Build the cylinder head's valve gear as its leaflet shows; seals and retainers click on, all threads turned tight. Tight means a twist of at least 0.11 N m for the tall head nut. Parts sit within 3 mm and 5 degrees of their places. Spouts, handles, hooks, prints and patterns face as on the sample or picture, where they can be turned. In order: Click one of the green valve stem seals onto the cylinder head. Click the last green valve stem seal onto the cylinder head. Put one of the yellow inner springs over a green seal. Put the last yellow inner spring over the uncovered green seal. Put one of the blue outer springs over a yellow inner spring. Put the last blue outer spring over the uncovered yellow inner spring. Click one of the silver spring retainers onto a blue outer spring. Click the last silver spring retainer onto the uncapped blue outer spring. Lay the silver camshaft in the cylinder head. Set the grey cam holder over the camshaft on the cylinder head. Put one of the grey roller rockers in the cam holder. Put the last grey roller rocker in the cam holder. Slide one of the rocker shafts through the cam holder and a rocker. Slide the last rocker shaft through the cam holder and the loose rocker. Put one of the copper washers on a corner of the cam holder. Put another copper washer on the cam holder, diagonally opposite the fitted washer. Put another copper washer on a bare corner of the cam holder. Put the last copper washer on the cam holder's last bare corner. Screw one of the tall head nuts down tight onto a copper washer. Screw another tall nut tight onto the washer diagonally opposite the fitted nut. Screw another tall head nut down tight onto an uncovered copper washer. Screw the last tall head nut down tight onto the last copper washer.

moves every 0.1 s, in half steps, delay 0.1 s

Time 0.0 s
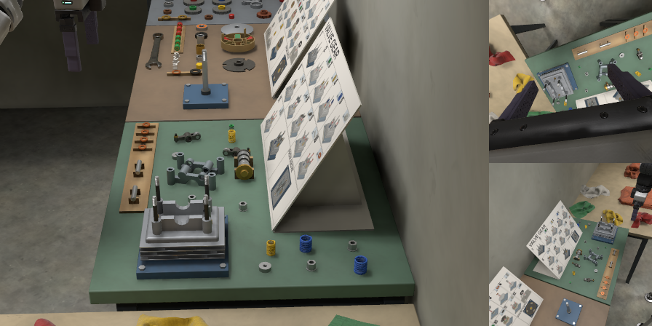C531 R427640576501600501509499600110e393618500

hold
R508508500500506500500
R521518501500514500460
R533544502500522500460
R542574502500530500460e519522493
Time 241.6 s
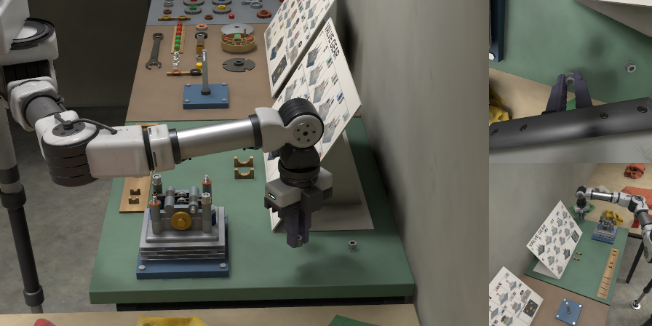C531 R518709534501600500579499561013e430662527

R436436533500448502500
R434438533500448502500e447464487
R432440534502448501500e444454489
R429444537502448501500
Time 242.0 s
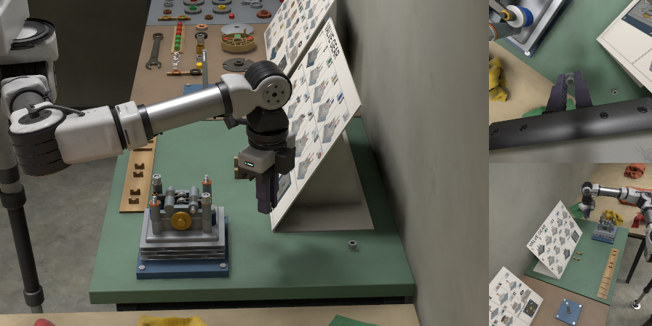C531 R505696541501600500551500586013e419655523

R427446537500448502500e441456494
R427450537500448502500e440452499
R425456539500450502500e442466498
R427470537502452501500e447492495
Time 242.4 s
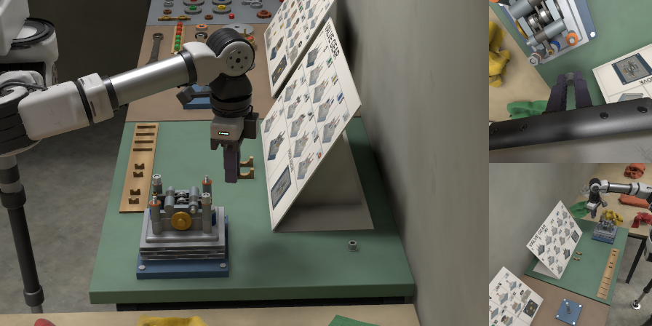C531 R490685549501600500516500599013e407645522

R447498528502464501500
R471524516502476500500
R489524507
hold
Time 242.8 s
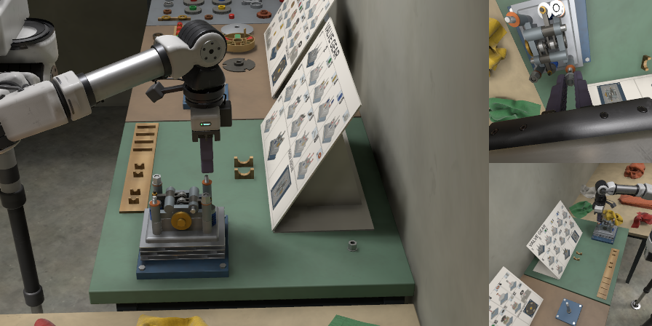C531 R481685553501600500494500600013e399646521

hold
R500500500
hold
R500502500
R500504498
R500508498
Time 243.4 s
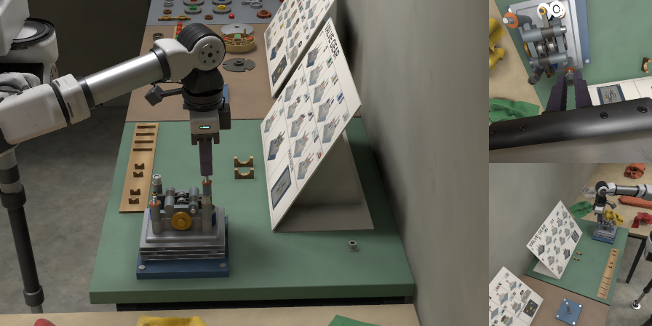C531 R480686554501600500493500600013e398647520

R500510500
R500512502
R500512500
R500510500
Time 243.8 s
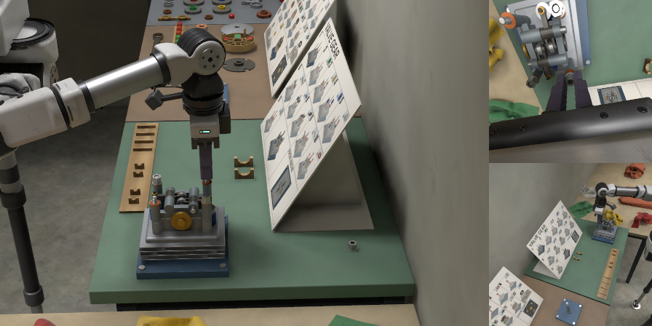C531 R480688554501600500493500600013e398648520

R500510500
hold
hold
hold
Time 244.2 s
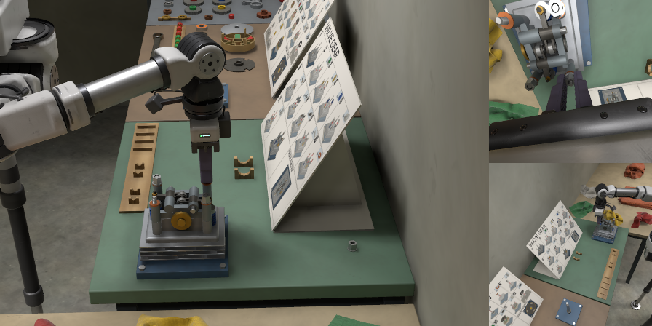C531 R480690553501600500493500600013e398649520

hold
R500502500
R500504500
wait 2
R500504500500546502500
R500504500500592502500
R500504500500616500500
R500504500500618500500e490460511
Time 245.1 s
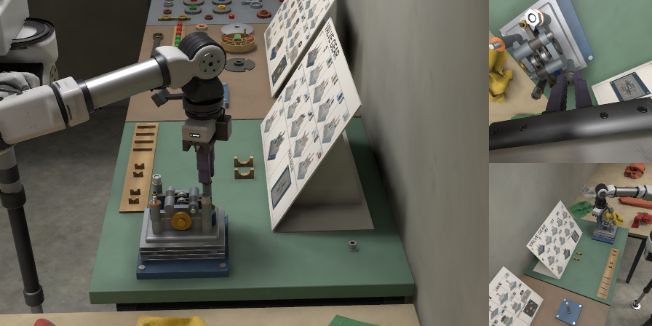C531 R480690553501600500533500594013e397646520

R500504500500618500500
R500504500500618500500
R500504500500618500500e496474509
R500504500500618500500e497488505
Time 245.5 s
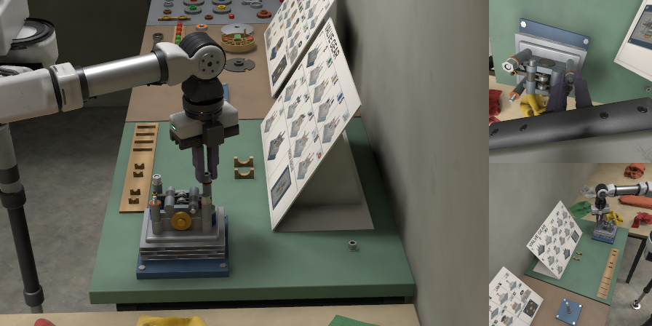C531 R480690554501600500592499538013e395638523

R500504500500618500500e500502500
R500504500500618500500e502502500
R500504500500618500500e501506498
R500504500500618500500e500502498
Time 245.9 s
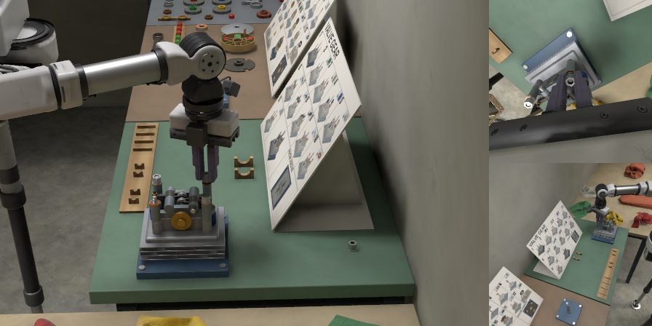C531 R480690554501600500590499457013e395637523

R500504500500618500500e500496502
R500504500500618500500e500500500
R500504500500618500500e500500500
R500504500500618500500e501506498
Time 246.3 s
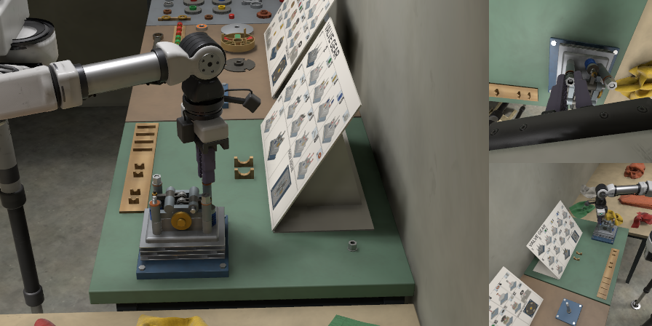C531 R480690554501600500538500408013e395637523

R500504500500618500500
R500502500500618500500e502504500
R500502500500618500500e500502500
R500502500500618500500e501512496
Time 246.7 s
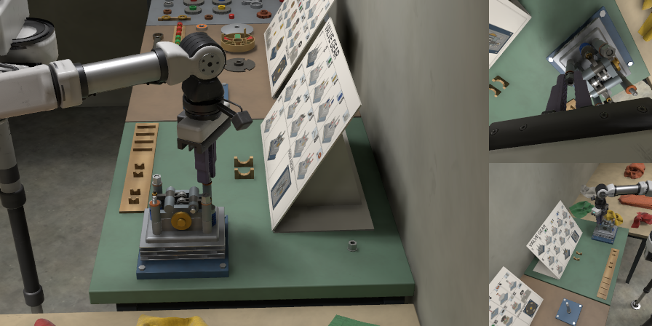C531 R480690554501600500457500410013e395636523

R500502500500618500500e500498500
R500502500500616500500e500500500
R500502500500616500500e499496502
R500502500500608500510e500500500
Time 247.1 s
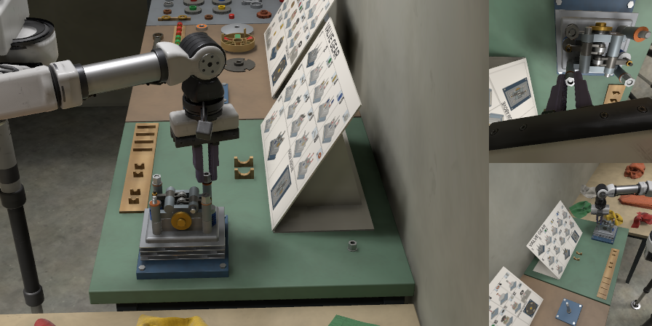C531 R480690554501600500404501472013e395637523

R500502500500570500507
R500502500500528500500
hold
R500500500500492500500
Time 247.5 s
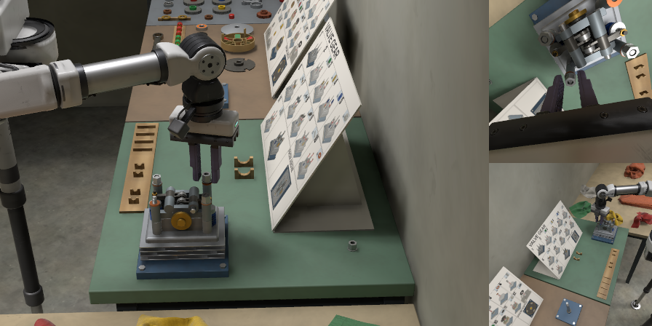C531 R480690554501600500403501524023e395636523

R500500500500454500500e504524493
R500500500500410500500
R502500500500388500500
R502500500500384500500
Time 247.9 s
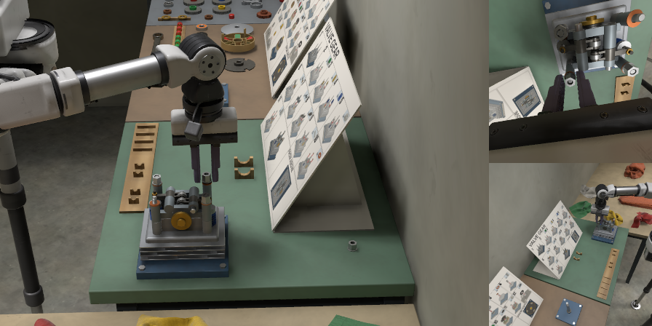C531 R480690553501600500402501481020e396640522

R500500500500384500500
R500500500500384500500
R500500500500384500500e501508498
R500500500500384500500
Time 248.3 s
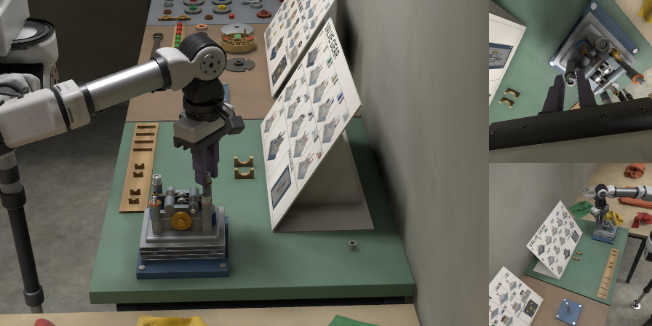C531 R480690553500600500448501415020e398648520

R498500500500384500500e498496500
R500500500500382500500e500494502
R500500500500382500500e498496500
R500500500500384500500e500494502
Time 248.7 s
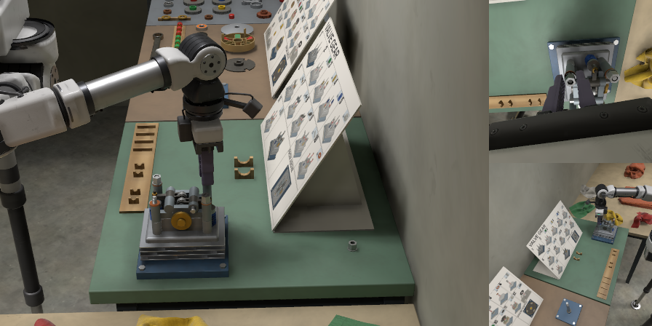C531 R480690553500600500529500404020e397647520

R500500500500384500500
R500500500500384500500e500500500
R500500500500384500500e498496500
R500500500500384500500
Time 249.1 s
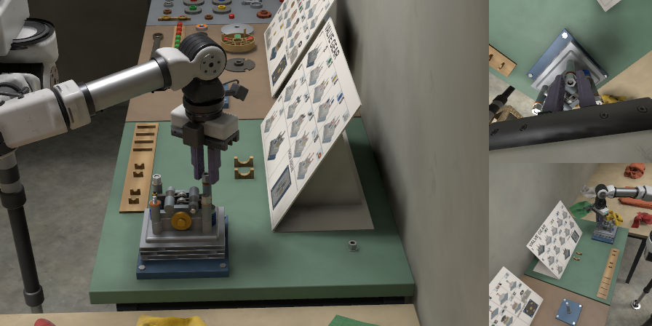C531 R480690553500600500590500457020e398648520

R500500500500384500500e498498500
R502500500500384500500e500496502
R500500500500384500500e504502501
R500500500500390502500e500496500
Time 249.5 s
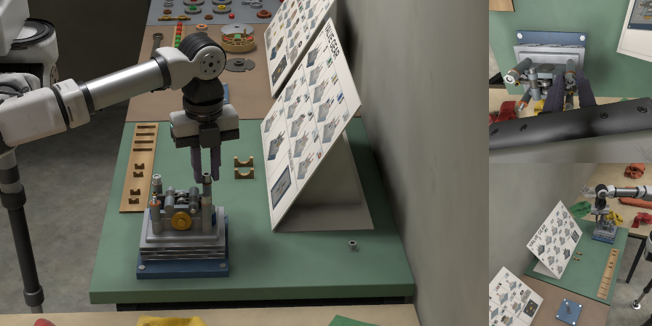C531 R480690553501600500593499538020e397647520

R500500500500430500500
R500500500500472500500
hold
R500500500500500500480
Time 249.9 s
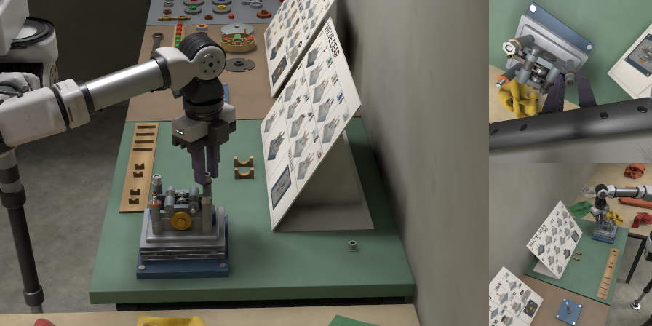C531 R480690553501600500569500573020e397647520

hold
hold
hold
hold
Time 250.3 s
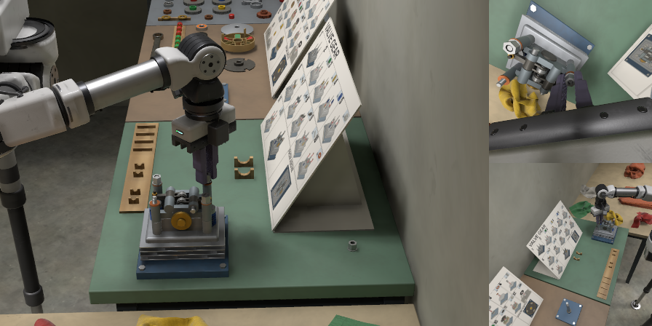C531 R480690553501600500569500573014e397647520

hold
hold
hold
R500500500500544500500e495478505
R500500500500588500500
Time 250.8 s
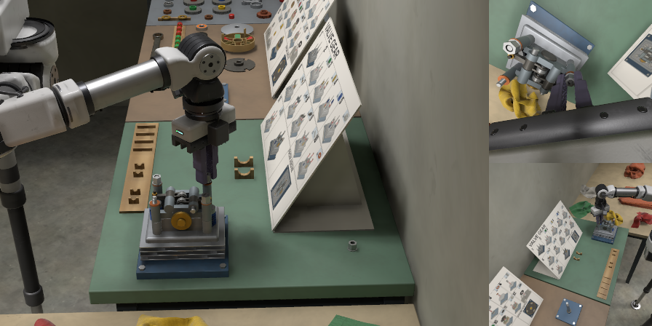C531 R480690553501600500569500573013e397647520

R500500500500608500500
R500500500500610500500
R500500498500610500500
R500500500500610500500e496478507
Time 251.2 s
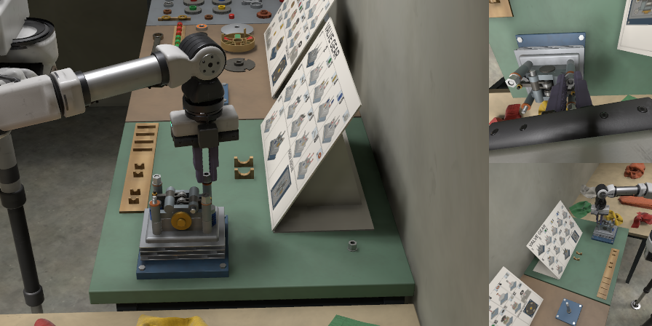C531 R480690554501600500599499512013e396640522

R500500500500610500500e499494502
R500500500500610500500e499494502
R500500500500610500500e500502500
R500500498500610500500
